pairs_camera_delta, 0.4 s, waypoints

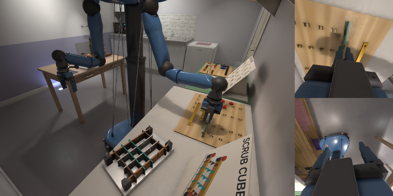R -543 -68 947, -1 85 52, -90 -24 37, 94. L 339 125 766, -1 85 53, -86 -27 42, 13. Base. Camera 1400, 1 -85 -53

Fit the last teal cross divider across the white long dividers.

L: position x=+0 y=+29 z=+17 rotation rx=-0.2 ry=+0.0 rz=-0.1 | base forward=+0 left=+0 turn_left=+0.0
